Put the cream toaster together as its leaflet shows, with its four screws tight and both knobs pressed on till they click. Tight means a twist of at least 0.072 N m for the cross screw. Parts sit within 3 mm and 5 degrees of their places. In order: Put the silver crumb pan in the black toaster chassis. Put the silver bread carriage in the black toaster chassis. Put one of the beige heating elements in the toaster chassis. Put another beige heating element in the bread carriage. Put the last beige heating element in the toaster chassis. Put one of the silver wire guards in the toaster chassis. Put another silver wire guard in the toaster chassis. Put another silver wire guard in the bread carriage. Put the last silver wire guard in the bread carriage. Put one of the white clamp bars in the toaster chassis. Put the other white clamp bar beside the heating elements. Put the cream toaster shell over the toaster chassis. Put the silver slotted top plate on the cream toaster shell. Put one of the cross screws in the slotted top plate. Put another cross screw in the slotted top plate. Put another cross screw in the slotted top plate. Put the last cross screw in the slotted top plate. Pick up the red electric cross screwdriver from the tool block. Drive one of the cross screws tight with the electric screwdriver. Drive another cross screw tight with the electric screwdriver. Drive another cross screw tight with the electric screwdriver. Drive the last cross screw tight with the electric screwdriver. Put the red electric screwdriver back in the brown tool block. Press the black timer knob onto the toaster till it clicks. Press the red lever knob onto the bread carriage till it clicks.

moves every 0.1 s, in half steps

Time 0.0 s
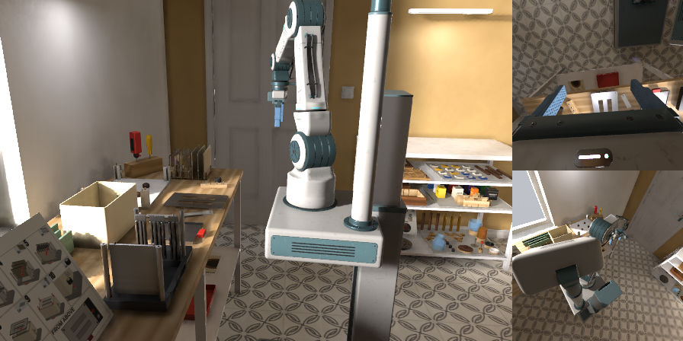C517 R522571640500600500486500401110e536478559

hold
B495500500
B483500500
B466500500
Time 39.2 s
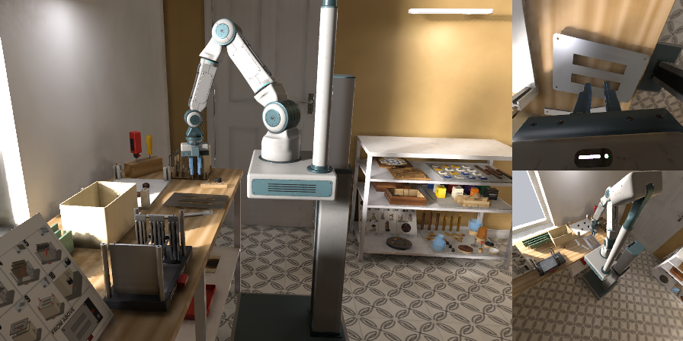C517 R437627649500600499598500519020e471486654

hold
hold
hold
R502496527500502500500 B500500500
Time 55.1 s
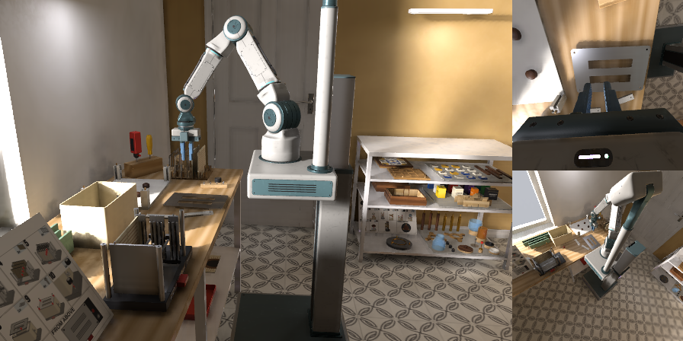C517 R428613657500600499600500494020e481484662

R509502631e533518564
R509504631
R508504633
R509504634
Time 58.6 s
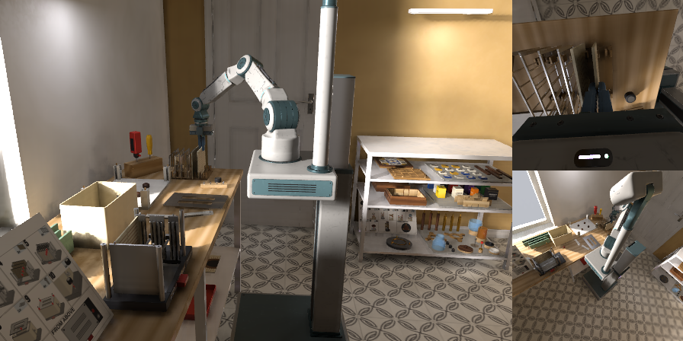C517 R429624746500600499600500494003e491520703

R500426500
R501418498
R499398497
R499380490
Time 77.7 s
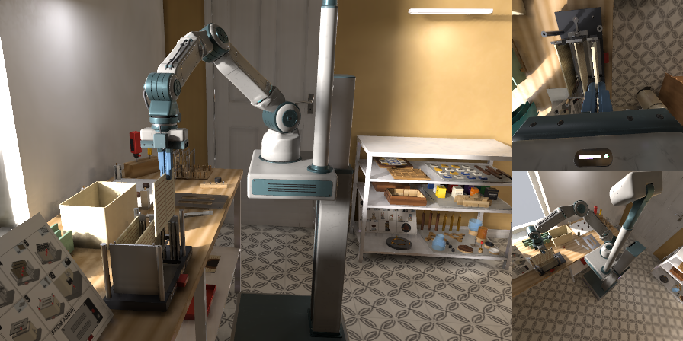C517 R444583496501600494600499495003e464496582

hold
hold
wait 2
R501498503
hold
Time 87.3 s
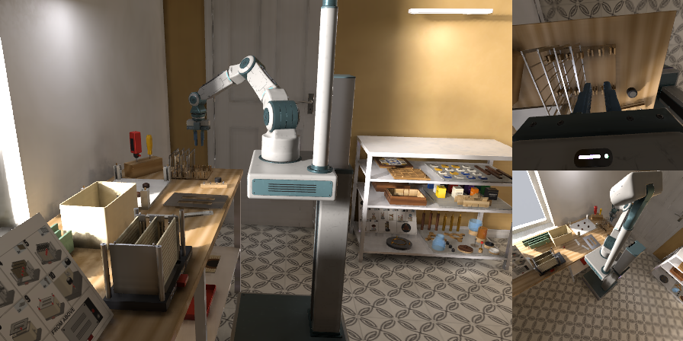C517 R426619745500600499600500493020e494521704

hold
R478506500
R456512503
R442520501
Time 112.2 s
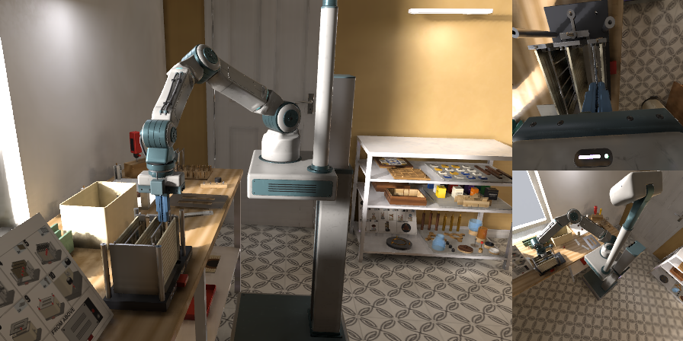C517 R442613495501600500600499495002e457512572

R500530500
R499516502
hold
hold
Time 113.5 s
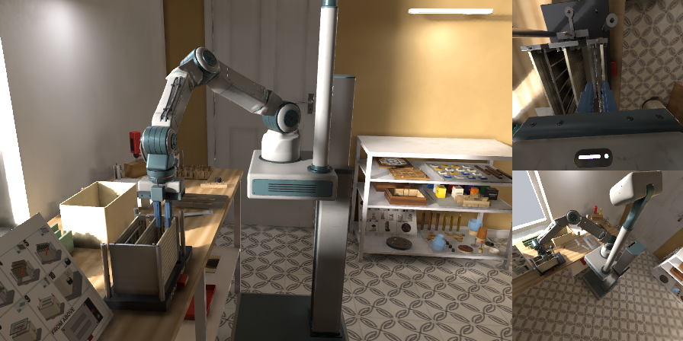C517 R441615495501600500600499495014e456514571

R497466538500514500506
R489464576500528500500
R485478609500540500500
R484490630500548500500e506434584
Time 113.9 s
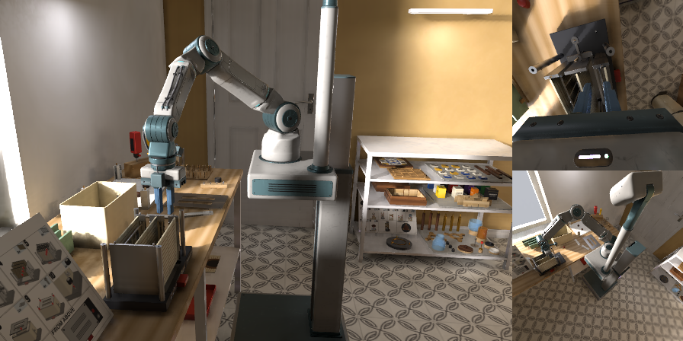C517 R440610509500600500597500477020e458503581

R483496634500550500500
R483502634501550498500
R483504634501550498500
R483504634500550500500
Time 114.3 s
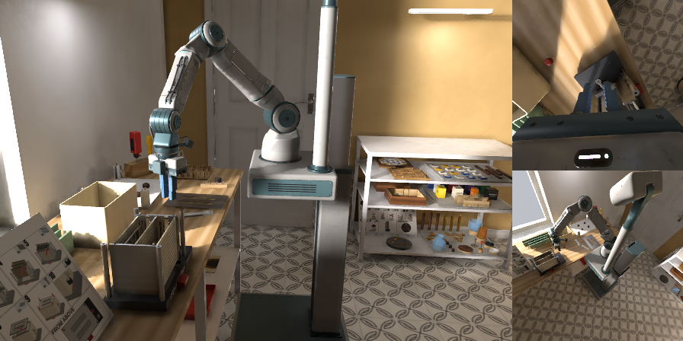C517 R436610536501600500583499444020e461492597

R483504634500550500500
R483506634500550500500
R482506633501550498500
R484506632501550498500
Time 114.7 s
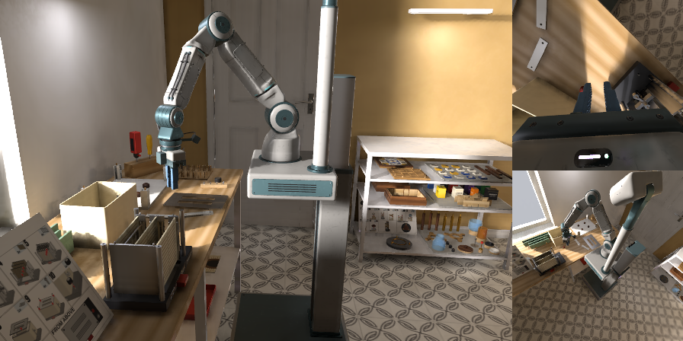C517 R433611563500600499558499419020e466484610

R484506632500550500500
R483506634500550500500e516484560
R483506634500550500500e512490562
R483506634500550500500
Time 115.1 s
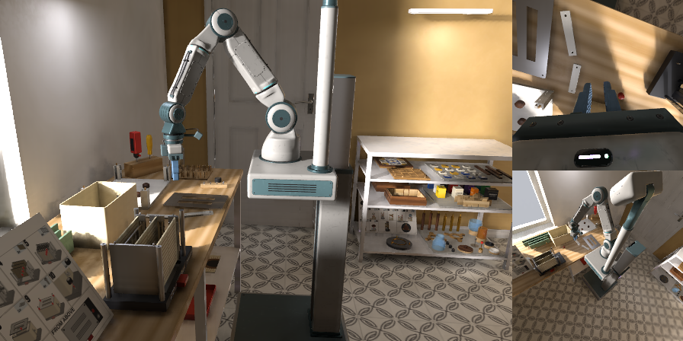C517 R430612587500600499530499405020e469481622

R484506632500550500500
R483504631501548498500
R482506633501548498500
R483506634502550501500
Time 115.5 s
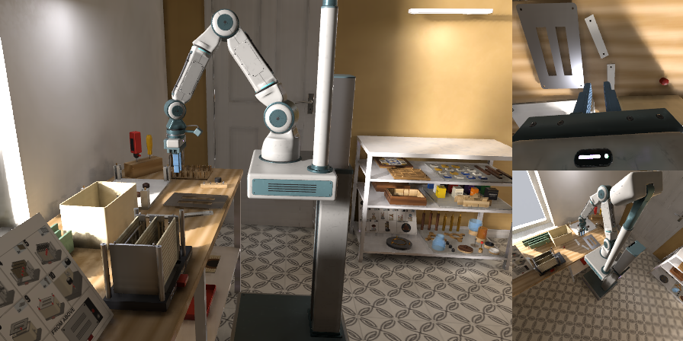C517 R426613614501600499496499400020e471480634

R483506634502550501500
R484506632502550501500
R482506633500550500500
R482506633500550500500e499520561
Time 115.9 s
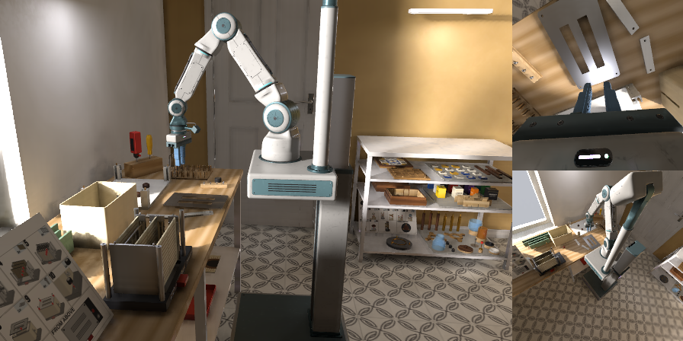C517 R422615645500600499457499410020e472482644

R483506634500550500500e499522561
R484506632500550500500e497526557
R484506632502550501500e494528553
R483506631502550501500
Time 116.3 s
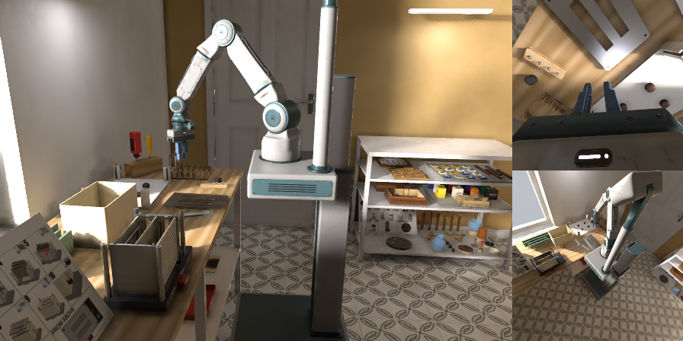C517 R419616672500600499428499431020e471488657

R484506632500550500500
R482506633500548500500
R482506633502548501500
R483506634503550499500
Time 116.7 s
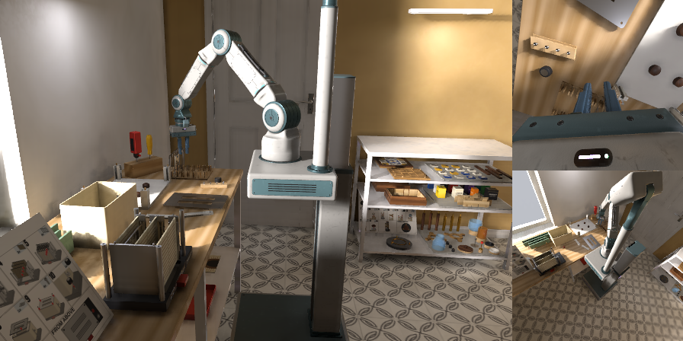C517 R416617700500600499408499460020e469496667

R484506632500550500500
R483506631500550500500
R484506625502548501500e487568554
R487504603502538501500
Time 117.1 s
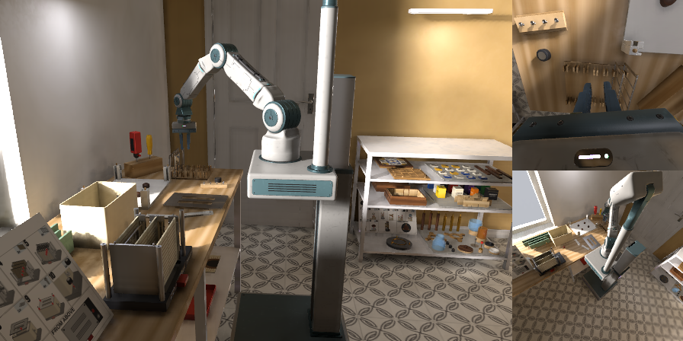C517 R412619726500600499400500494020e466509678

R490504575502528501500
R494502539
R497500512502506501500
hold
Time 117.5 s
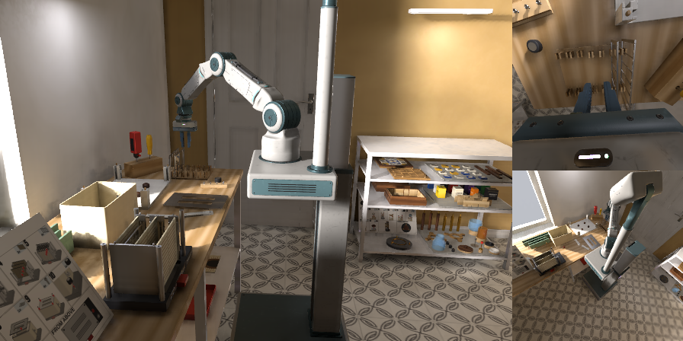C517 R411619736500600499400500507020e465516683

R500500500500500500500
hold
hold
R479504499
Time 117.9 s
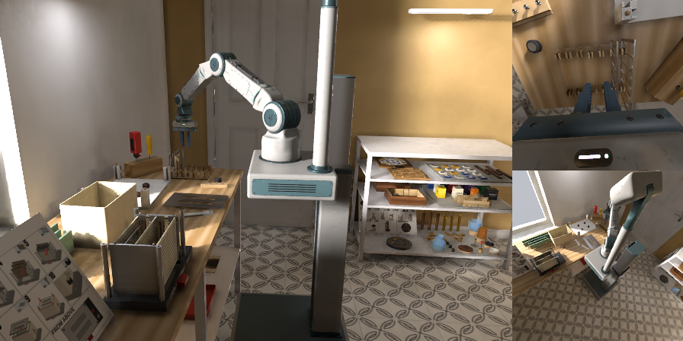C517 R411619737500600499400500507020e465516683

R460510500
R447520502
R451526502
R471532501
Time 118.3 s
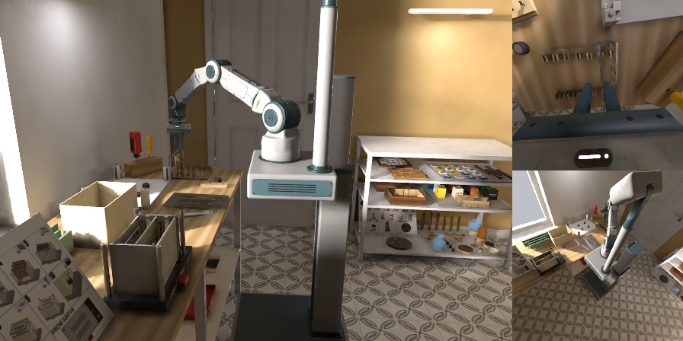C517 R402623737500600499400500507020e459524683

R488534500
R500524500
hold
R500500500
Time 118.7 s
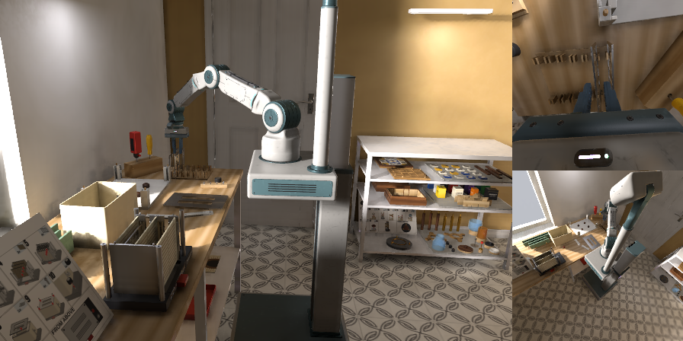C517 R401628737500600499400500507020e458528683

hold
R500500500500498500480
hold
hold
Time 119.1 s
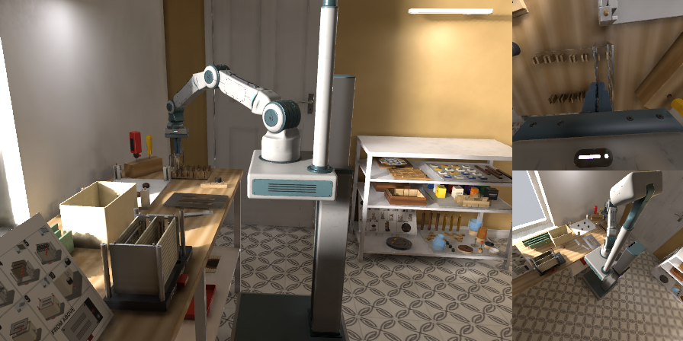C517 R401628737500600499400500506002e458528684

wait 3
R500476500
R500450500
R500426500
R501416498
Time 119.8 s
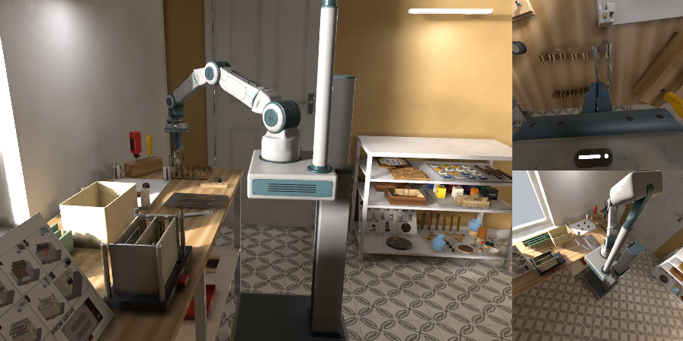C517 R400621737499600499400500506002e459523682

R502396494
R503384481
R506400442
R509432404
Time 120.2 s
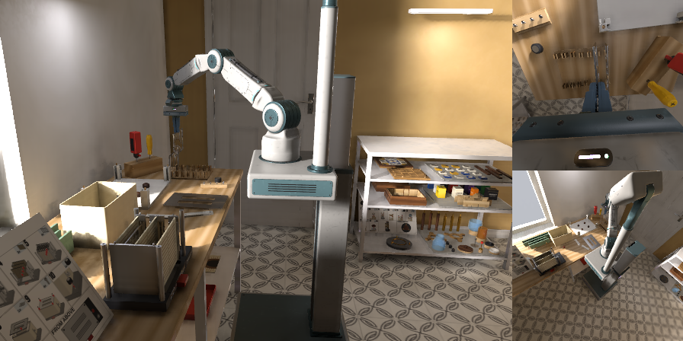C517 R401598732499600499400499506002e463510676

R513464375501500498500e526406429
R516482368
R517490366
R514490367500500500500
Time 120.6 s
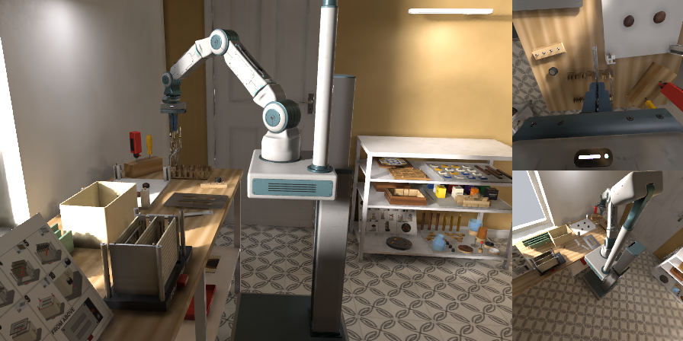C517 R404593706500600500400500506002e468492661

R512488365
R515490365
R515490365501500498500
R515490365
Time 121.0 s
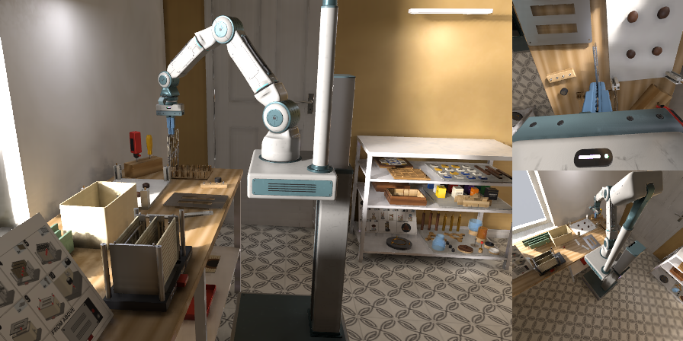C517 R407591678500600501400500507002e473482646

R515490365
R514490367500498500500
R514490367
R515490365500500500500e527480451
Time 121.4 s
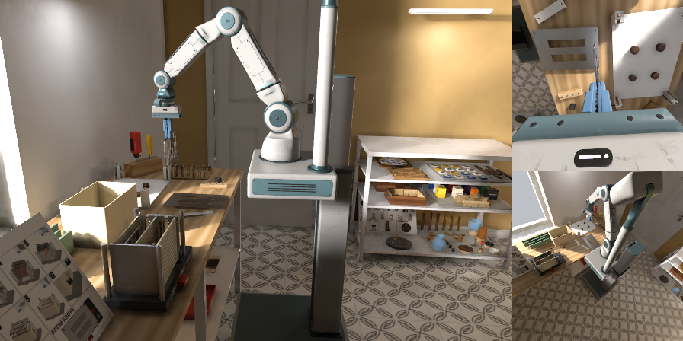C517 R409589651500600502400500506002e478476633

R515490365e525484454
R514490367500500500500e520488454
R514490367e516490453
R514490367e512492455
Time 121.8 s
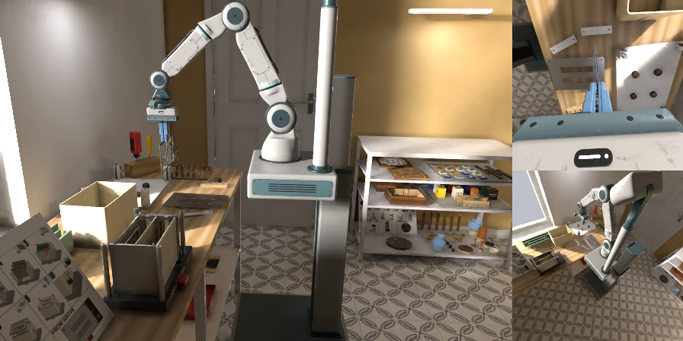C517 R412587623500600502400500506002e482473623

R515490365503500499500e508496458
R515490365e504500457
R514490367
R514490367
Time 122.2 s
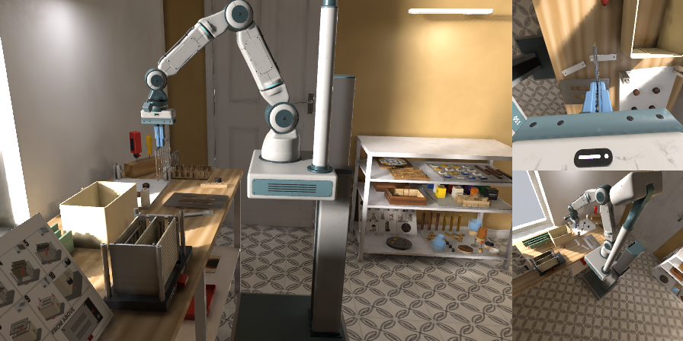C517 R416585596501600504400500506002e483473614

R514490367500498500500
R513490364
R515490365
R514490367
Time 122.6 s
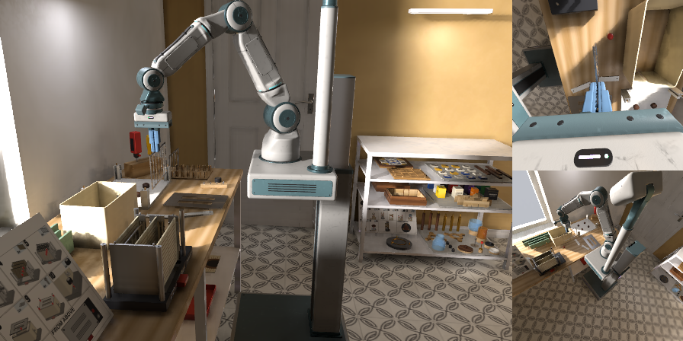C517 R418583568501600504400501505002e481476604

R514492367500500500500
R515492365
R515494365502500501500
R514494367
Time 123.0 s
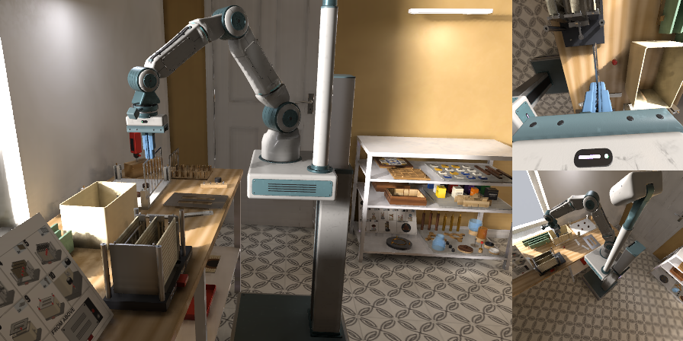C517 R421581541501600505400501505002e478481591

R514496367
R515498365
R515500365500498500500e480560423
R515500365e482570420
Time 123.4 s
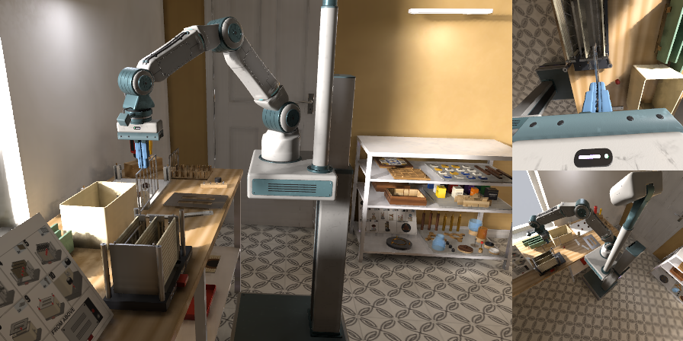C517 R424581513501600506400501505002e474492576

R513500368
R514502374
R512512403
R506524438
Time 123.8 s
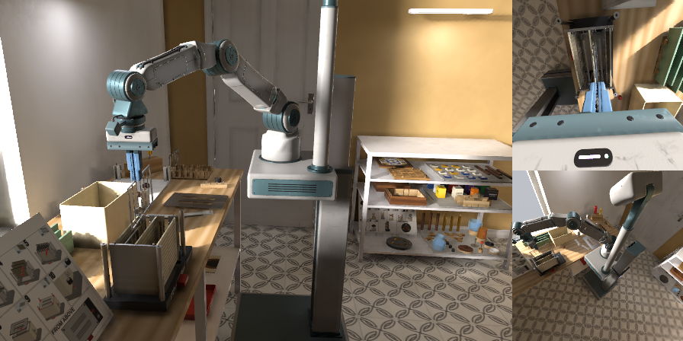C517 R427582488501600506400501504002e472509559

R501518472
R500506493500500500500
hold
hold
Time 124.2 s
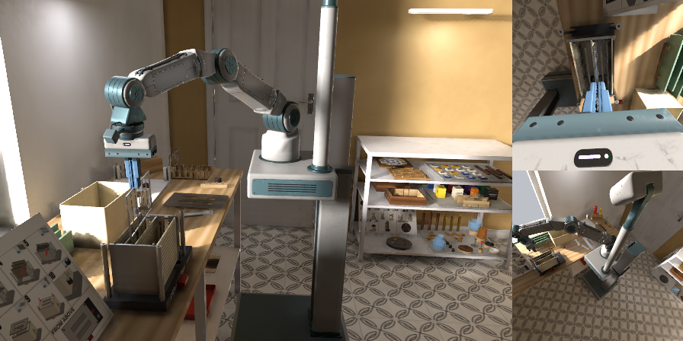C517 R427585485501600506400501504002e472513556

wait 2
R500506500
R498512499
R498518499
R498516499
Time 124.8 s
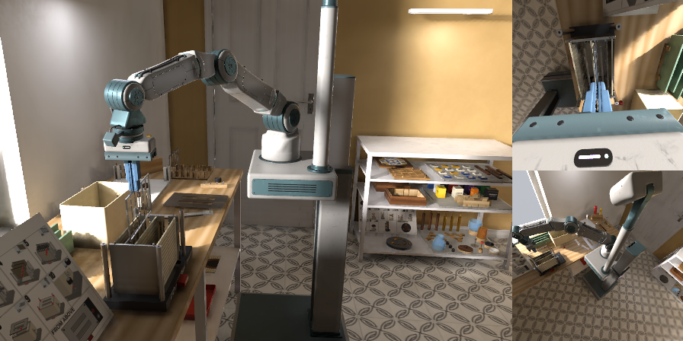C517 R427586484501600506400501504002e472514555

R499514497
R500510493
R500510496497500501500
R502510504494500501500
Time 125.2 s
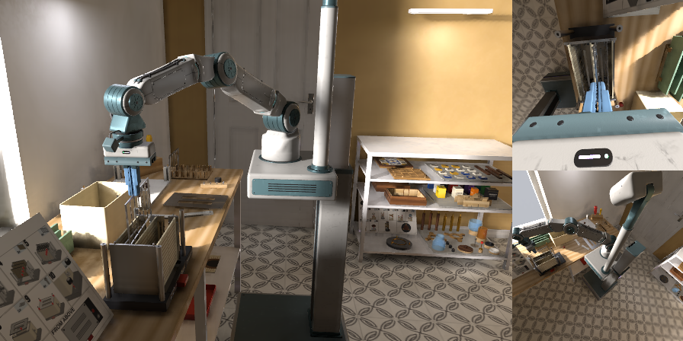C517 R427590484501600506400501505002e472516554

R502510508490500501500
R501510510490500501500
R499510509493500500500
R501510506
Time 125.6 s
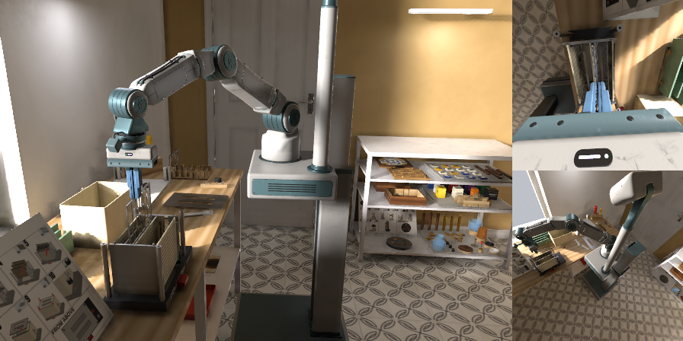C517 R427592485501600500400500505002e471510558

R501510503
R499508502
R499506502
hold
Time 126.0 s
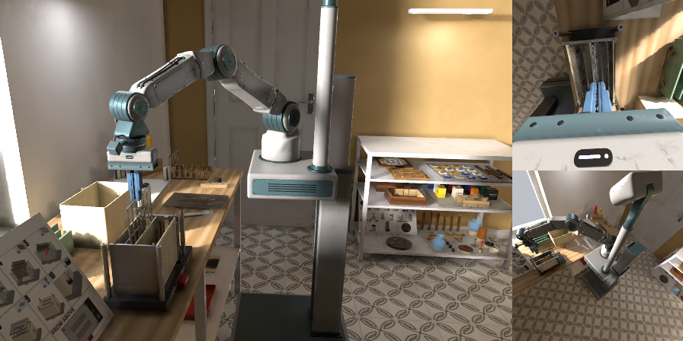C517 R427594486501600500400501505002e471510558

hold
hold
R500518500
R500540500
R500564500
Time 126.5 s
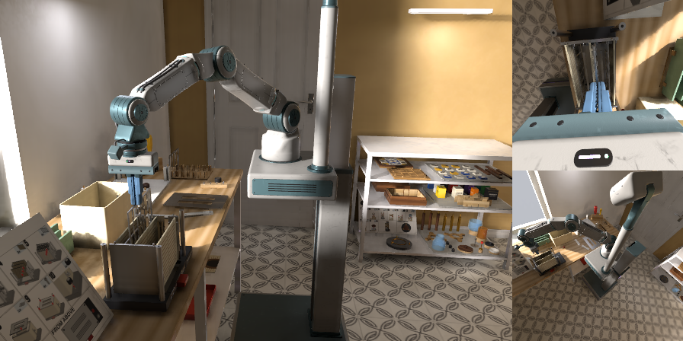C517 R427597486501600500400501505002e471512558

R500574500
R501574503
R501560503
R500544500
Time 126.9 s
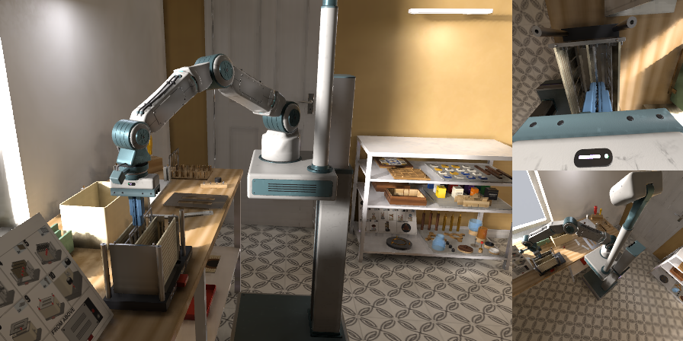C517 R427612486501600500400501505002e469517555

R500532500e491516499
R500516500
hold
hold
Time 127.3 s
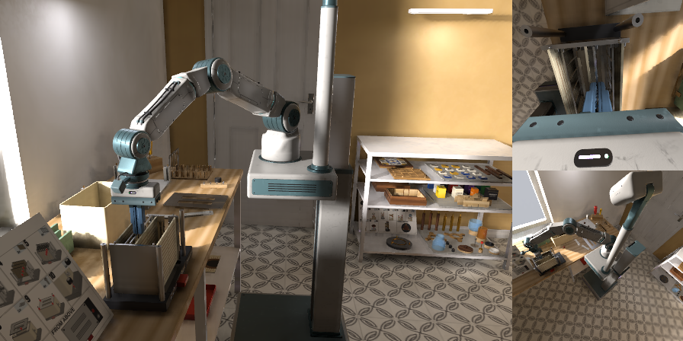C517 R427616486501600500400501505002e468520555

hold
R499500502500500500514
R499500502500500500512
hold
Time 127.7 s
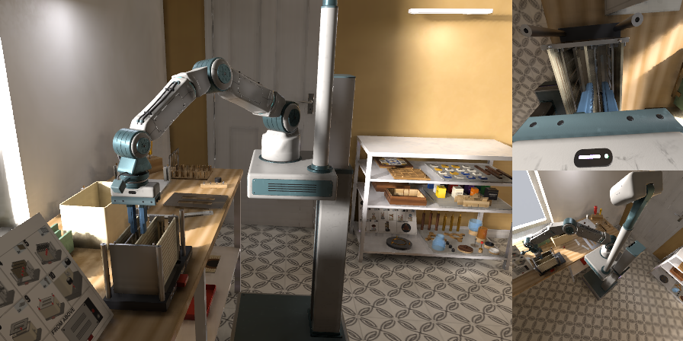C517 R427616486501600500400501505014e468520555

hold
hold
R502500501
hold
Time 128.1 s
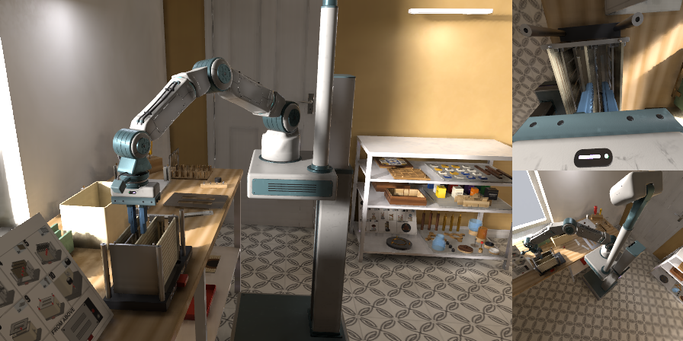C517 R427616486501600500400501505014e468520555

hold
hold
R499484516
R497470538500500500506
R491466577
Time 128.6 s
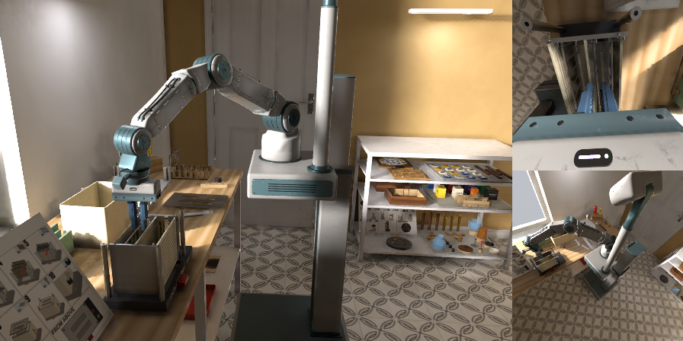C517 R427614488501600500400501505014e468515557

R490476610
R488486627
R488492630
R487498632e493442578
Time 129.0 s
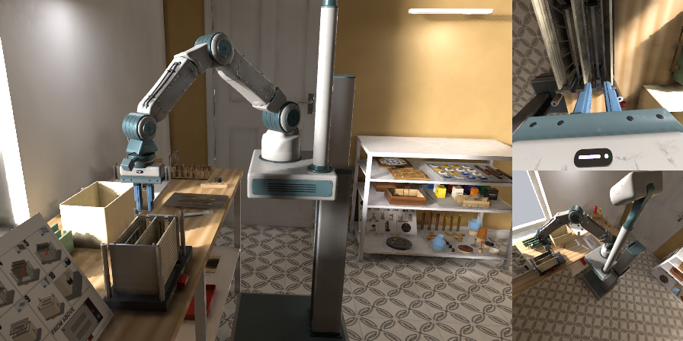C517 R425610513500600499400500505020e468500571

R487500632e493450578
R487502632
R490504631500502500500
R490504631
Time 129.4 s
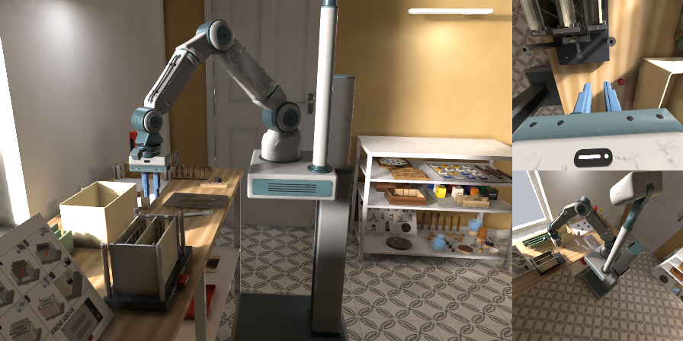C517 R422610540500600499400500505020e467491587

R487504632
R487506632
R487506632501500498500e494482572
R488506630
